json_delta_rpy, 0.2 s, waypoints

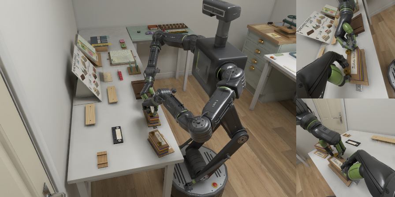R 370 -62 79, -30 65 -70, 90 43 2, 0, tips 16 41 123, 23 50 125, 5 45 121, -10 41 61, -21 40 55. L 397 29 78, 0 2 -100, -47 88 2, 27, tips 15 -25 124, 24 -67 125, 6 -68 125, -10 -40 65, -21 -39 58. Base. Camera 636 999 927, -18 -78 -60, -98 21 1

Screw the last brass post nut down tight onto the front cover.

{"right": {"position": {"x": -4.1, "y": -2.7, "z": -14.1}, "rotation": {"roll": -0.9, "pitch": 0.9, "yaw": 0.2}, "thumb": {"thumb_x": 0.3, "thumb_y": 3.9, "thumb_z": -1.1}, "index": {"index_x": -0.6, "index_y": -2.0, "index_z": -0.7}, "middle": {"middle_x": 0.3, "middle_y": 4.5, "middle_z": 4.1}, "ring": {"ring_x": -0.1, "ring_y": 0.2, "ring_z": 0.0}, "little": {"little_x": 0.4, "little_y": 0.0, "little_z": -0.1}}, "left": {"position": {"x": 2.8, "y": -0.6, "z": 0.2}, "rotation": {"roll": -0.2, "pitch": -0.4, "yaw": 22.8}, "thumb": {"thumb_x": 0.4, "thumb_y": 0.6, "thumb_z": -0.3}, "index": {"index_x": 0.0, "index_y": -1.0, "index_z": 1.0}, "middle": {"middle_x": 0.0, "middle_y": -0.1, "middle_z": 0.0}, "ring": {"ring_x": 0.0, "ring_y": 0.0, "ring_z": 0.5}, "little": {"little_x": -0.2, "little_y": -0.2, "little_z": 1.7}}}
